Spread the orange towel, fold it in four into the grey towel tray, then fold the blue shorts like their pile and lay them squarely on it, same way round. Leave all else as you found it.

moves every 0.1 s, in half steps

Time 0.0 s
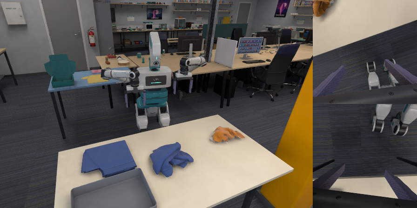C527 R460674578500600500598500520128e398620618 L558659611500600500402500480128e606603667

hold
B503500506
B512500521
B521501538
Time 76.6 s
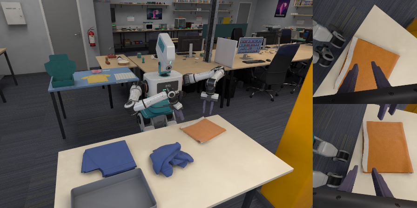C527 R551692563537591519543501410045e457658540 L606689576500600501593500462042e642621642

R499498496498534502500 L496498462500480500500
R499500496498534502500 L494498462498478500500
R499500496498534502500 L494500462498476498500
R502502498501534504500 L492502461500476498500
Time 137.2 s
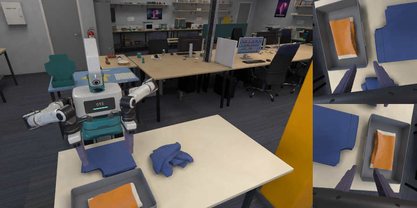C527 R415667418519598493539486409055e340630455 L465667440499599484461514591055e491608521

L500498502502500500500
L500500500
hold
hold
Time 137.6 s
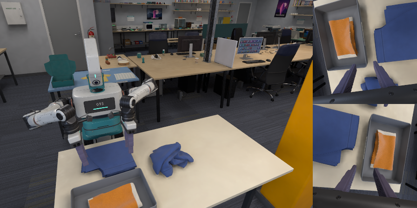C527 R414667418518598493539486409055e341630455 L465667440499599485461514591055e491608521

B500500503
B499500509
B498500516
B497500523
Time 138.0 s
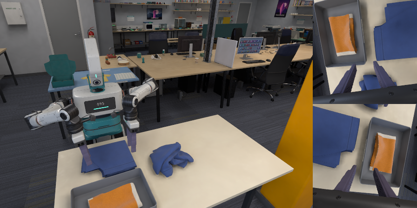C527 R419667420518598494543486411055e343630454 L469667443500599485458514590055e492608524

B496500529
R502500500 B495500535
R502500502 L502500502 B495500541
B494500547
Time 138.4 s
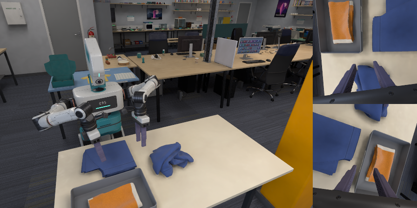C527 R435667426519598496553486416055e355630452 L482667455501599485448514584055e495608537

B494499552
B493499557
B492500562
R502500500 B492500566
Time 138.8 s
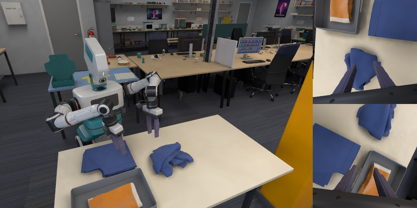C527 R458667439519598499567486427055e374630450 L499667476504599485433514573055e497608558

L500500502 B491499569
R500500500 B491499573
B491499576
B490500578
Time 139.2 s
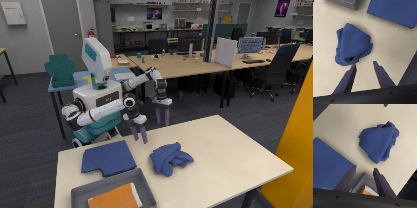C527 R483667461519598504582487444055e398630452 L514667507507599486418514556055e494608585

B490500580
L500498502 B490499582
B490499583
R500500500 B489499583
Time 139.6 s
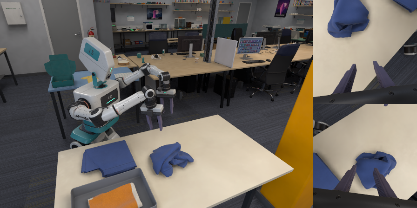C527 R504667492517598509593487467055e424630462 L523667544510599489407514534055e483608615

B489499582
B490499582
B491499581
B490499579
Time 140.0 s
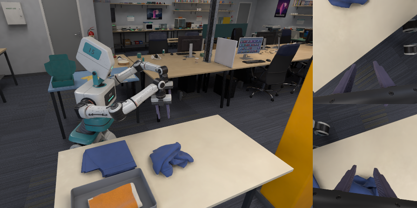C527 R516667527514598512599487491055e446630477 L522667582513599492401514509055e465608640

B490500576
B491500573
B492499570
L500500498 B492499566
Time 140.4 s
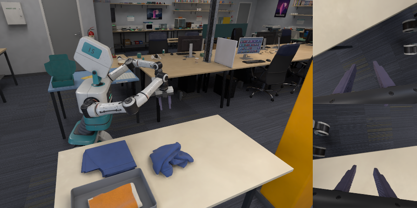C527 R520667559511598515598487514055e463630496 L512667614514599495402514487055e444608658

B492500562
B493500558
B493500553
R502500498 B494500547
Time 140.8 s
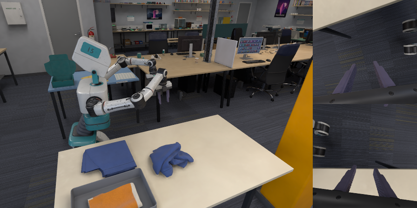C527 R517667584509598517594486530055e473630513 L500667637515599497405514470055e424608669

L500500498 B495500542
B496499536
B496499530
R500500498 L502500498 B497500524
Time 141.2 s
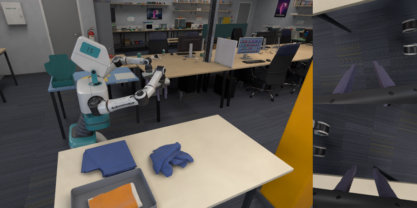C527 R514667599507598518591486540055e477630524 L491667649515599499409514461055e412608674

B498501517
R502502498 B499500510
hold
R500500498 L502500498 B503500501
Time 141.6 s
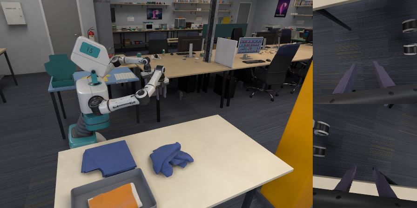C527 R513667602506598518589486542055e478630527 L489667652515599499410514458055e408608675

B510500500
B519500500
B526500500
B533500500
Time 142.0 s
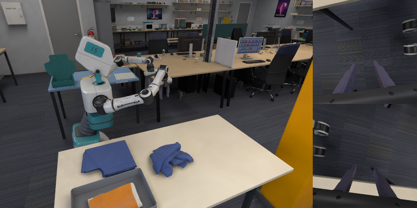C527 R521667606506598518589486542055e485630530 L498667656515599500410514458055e415608678

B539500501
B546500501
B551500500
B556500500
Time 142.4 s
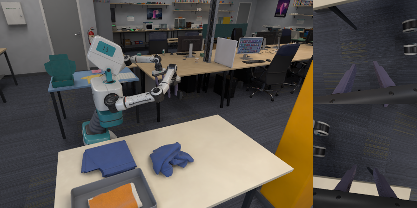C527 R540667614506598518589486543055e503630538 L517667664515599500410514458055e433608686

B560500501
B564500501
B566500500
B568500500
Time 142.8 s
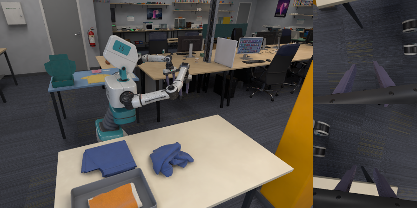C527 R567667626506598518589486543055e529630549 L543667676515599500410514458055e458608697

B569500501
B570500501
B570500500
B569500500
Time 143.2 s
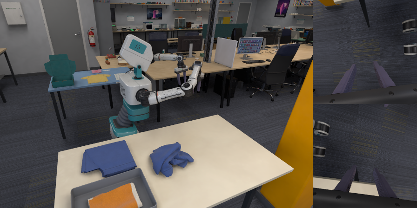C527 R595667638506598518589486543055e558630562 L572667688515599500410514458055e487608709

B566500501
B563500501
B559500500
B555500500
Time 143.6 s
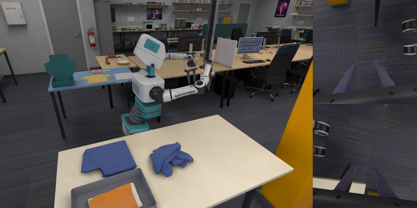C527 R621667650506598518589486543055e584630573 L597667700515599500410513458055e513608721

B551500500
B545500501
B539500501
B532500500
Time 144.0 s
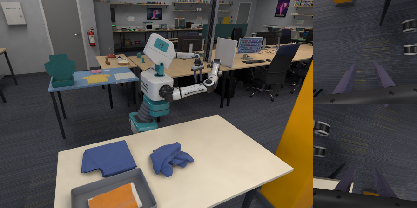C527 R638667658506598518589486543055e603630582 L615667708515599500411513457055e531608729

B525500500
B517500500
B510500500
hold
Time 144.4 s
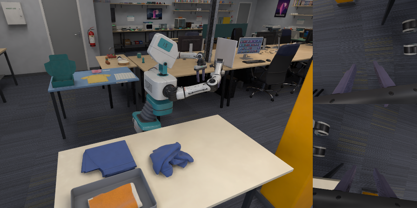C527 R644667660506598518589486543055e611630585 L621667710515599500411513457055e539608732

B501500496
B501500490
B502500484
B503500478
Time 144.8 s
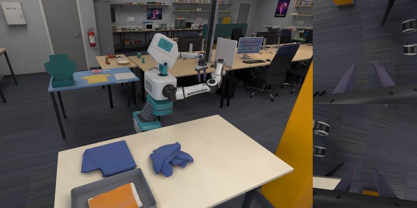C527 R646667655507598518591486540055e610630582 L624667706515599499409514461055e542608731

B503500472
R502500498 B504500466
L500500498 B504500461
B505500456
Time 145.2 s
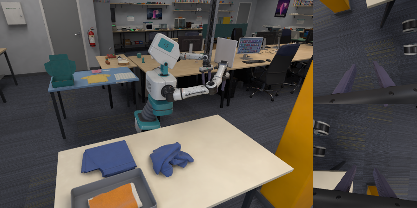C527 R649667639509598517594486530055e606630572 L633667692515599497405513471055e554608727

B506500451
L502500500 B506500446
R500500498500502500500 B506500441
R500500498 L500500498 B507499437
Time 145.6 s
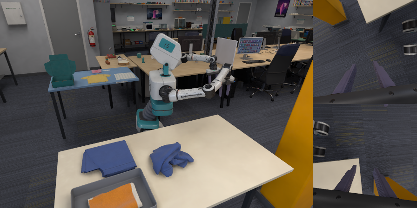C527 R651667614512598515598486512055e597630556 L644667669514599495402513488055e571608718

B507499433
B507500430
B508500427
B508499424
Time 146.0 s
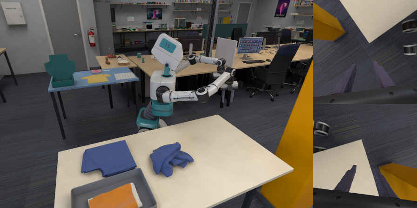C527 R647667583515598512599486490055e581630538 L652667637513599492401513510055e591608701

B508499422
B509499420
B509500418
R500500500 B509500417
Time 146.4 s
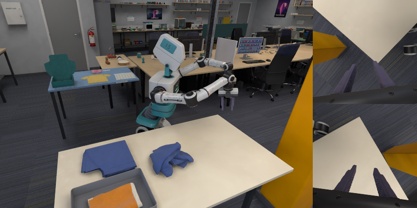C527 R636667553517598509594486469055e559630521 L653667605511599489406513531055e609608677

L500498498 B509499417
B509499417
B509499417
B509499417
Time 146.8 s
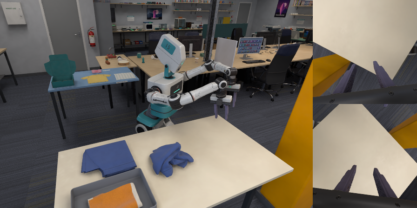C527 R612667518519598504581486443055e533630511 L643667563507599487419513557055e621608648

B509499418
B508500420
B508500423
L500500502 B508500425
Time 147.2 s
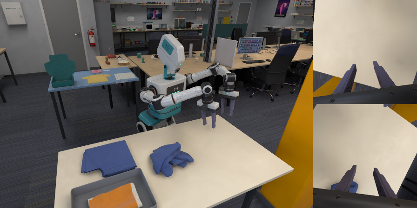C527 R584667495520598499565486425055e506630508 L626667531504599486435513575055e625608619

B508499428
B507499431
B507499435
B507500439
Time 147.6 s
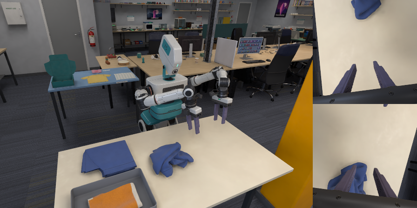C527 R560667483519598495550486414055e482630510 L608667510501599485450513586055e623608593

B506500443
B505500447
B505500452
B505500458
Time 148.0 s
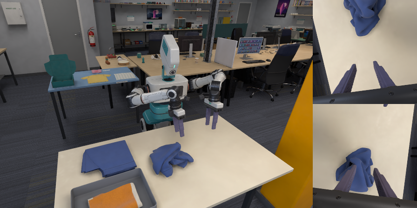C527 R537667476518598492535486407055e465630516 L589667495499599485465513593055e617608575

R502500500 L502500502 B504500463
L502500502 B503500468
B503500474
R502500502 B503500480
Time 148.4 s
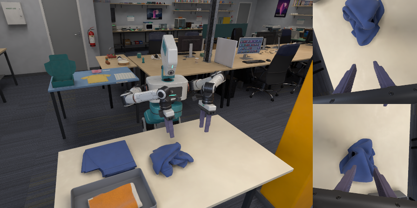C527 R522667473517598490525486404055e455630520 L575667487497599485475514596055e613608564

B502500486
R502500500500498500500 L502500502 B501500493
hold
hold
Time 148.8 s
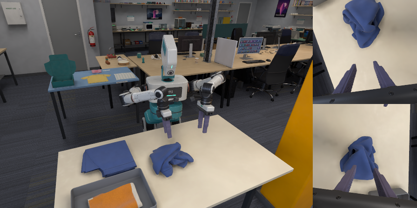C527 R519667473517598490524486404055e453630521 L573667486497599485477514596055e612608561

hold
hold
R497500496500502500500 L498502498500504498500
R496500493502504498500 L495504495501510496500
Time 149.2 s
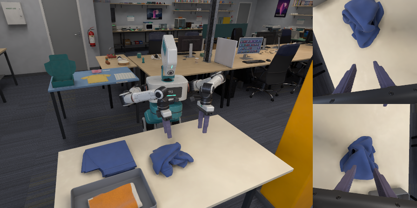C527 R519667472517598490523486404055e453630521 L573667485497599485479514597055e612608561

R494502489504508497500 L490506490501518494500
R489502486504510497500 L487508488501524494500
R488502482504510497500 L487510486500528492500
R487504478503512495500 L487512484500532490497
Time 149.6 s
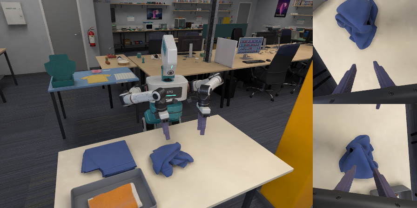C527 R517668469519598492515489402055e453631521 L570669483500599486499514599055e607610558

R489506478503514495500 L484512483500534490500
R487504478504514497500 L484512483500532490500
R489504478504512497500 L487512484500532488500
R490504480504512497497 L487512484500534488500
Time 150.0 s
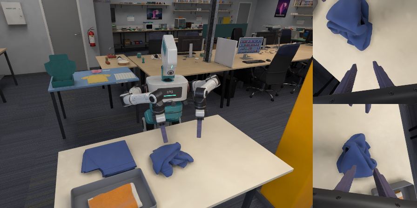C527 R514669464521597492505491400055e454631521 L567672479505599486526512596052e601612554

R490506480505514495500 L485514485502534489500
R489506478505514495500 L485514485502532489500
R491506477504514497500 L486514482500532490500
R494506479504514497496 L487514484500532490496
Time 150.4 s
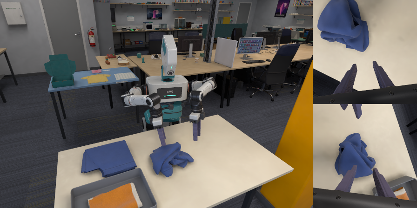C527 R512670459523597494494495400051e456631521 L564675475509598485550508586052e594615551

R493506477503514495500 L487512484500534490500
R493506477503514495500 L487512484500534490495
R496506478504512497500 L487514486500532490500
R496506478504512497500 L487516486500532490500
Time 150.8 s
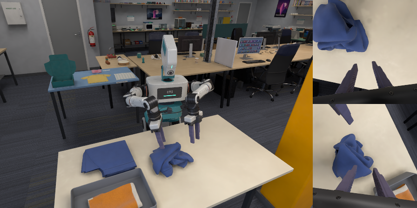C527 R511671454526597495484499401051e459632520 L561678472513598483571503570047e589618549

R496506478501514496500 L489514484498534490500
R495508476499514496500 L487514484496534493500
R497508476499514494500 L485516487495534497500
R499508476499512494497 L485516487494534499497
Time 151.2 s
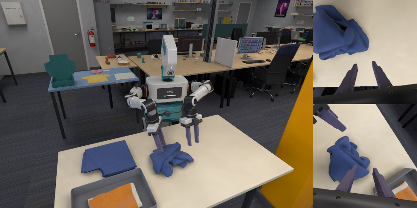C527 R510673449529595492473500404051e461632520 L558682469512597477587501549047e589620548

R497508476497512495500 L487514484492534500500
R497510476497514495497 L487514484492534500500
R497510476497514495500 L485516487494534501495
R499510476497514495500 L485516487494532501497
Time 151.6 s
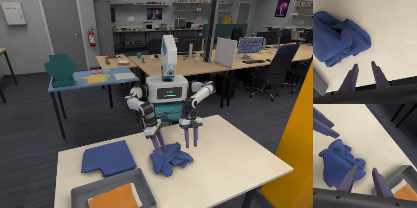C527 R510675444532594487464499407048e462633520 L554685466505595469597503525041e593621548

R499512476497514495500 L485518487494534499500
R499512476497512495500 L485518487494534499500
R501512475497512495500 L487516486492534500500
R503512475496514493500 L485516489492534500500
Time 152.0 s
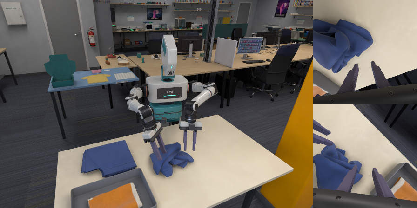C527 R509678439534592482456499410048e462635519 L551688463498593464600503502041e597624548

R501512475496514493500 L485518489494534501500
R499514474497512495500 L485518489494534501497
R503514475497514495500 L487518488494534499500
R503514475497514495500 L488518490494534499500
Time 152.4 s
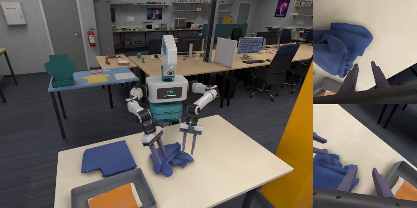C527 R510681434536590477446500416048e463637519 L548692461489592462597502475041e600628547

R501512477497512495500 L486516493494530499500
R504512481497510496500 L490514492494526501500
R503508485497508496500 L493512495496520501500
R502506489 L495508497498512500500
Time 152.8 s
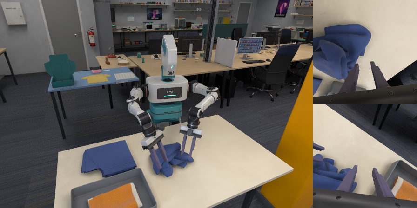C527 R510683430537589472440500420048e464639519 L546696459481590461590500456038e602632547

L496504499498506500500
hold
R500498500500502500500 L502500500
hold
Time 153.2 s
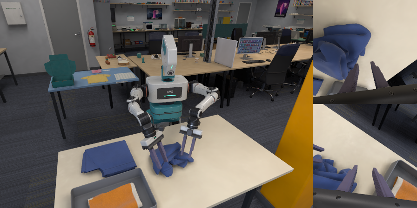C527 R510683429537588472439500421048e464639519 L546696459480590461589500454038e603633547

hold
L504504497
L505508493500502500497
L506514491500504502497
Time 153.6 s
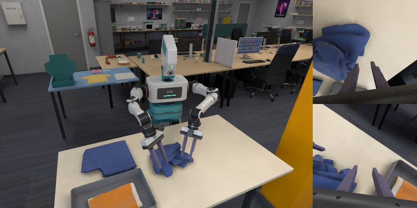C527 R510683429537588471439500421048e464639519 L546697458479590461588500453038e602633547

L508516488502504502500
L511520485502504502500
L508524488500506502500
L504526491501506504500
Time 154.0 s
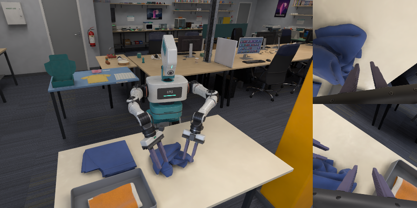C527 R510683429537588471439500421048e464639519 L548702456476590464586503449035e601638546

L505526493501506504500
L503526495500506502500
L500526498500504502500
L494526501
